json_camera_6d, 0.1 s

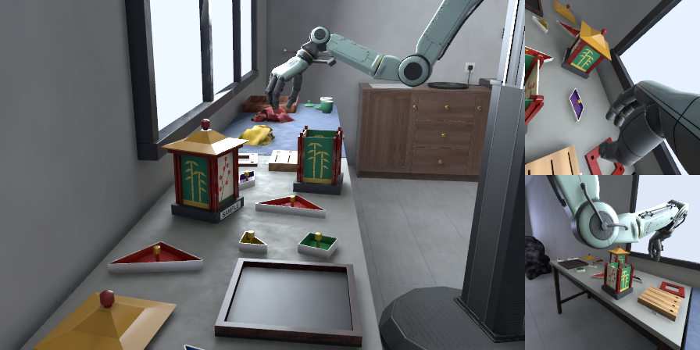R 70 -251 1664, -19 90 39, -82 7 -57, 42, tips 19 26 149, 31 87 150, 8 87 151, -13 48 80. Base. Camera 515, 0 -95 -30
{"arm": {"position": [0.070, -0.251, 1.664], "rotation": [0.538, 0.425, -0.728, -0.821, 0.072, -0.566], "gripper": 0.042, "thumb": [0.019, 0.026, 0.149], "index": [0.031, 0.087, 0.150], "middle": [0.008, 0.087, 0.151], "ring": [-0.013, 0.048, 0.080]}, "base": [0.000, 0.000, 0.000]}

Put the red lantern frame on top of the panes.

{"arm": {"position": [0.040, -0.251, 1.696], "rotation": [0.416, 0.408, -0.813, -0.898, 0.043, -0.438], "gripper": 0.042, "thumb": [0.019, 0.027, 0.149], "index": [0.031, 0.087, 0.150], "middle": [0.008, 0.087, 0.150], "ring": [-0.013, 0.048, 0.080]}, "base": [0.000, 0.000, 0.000]}
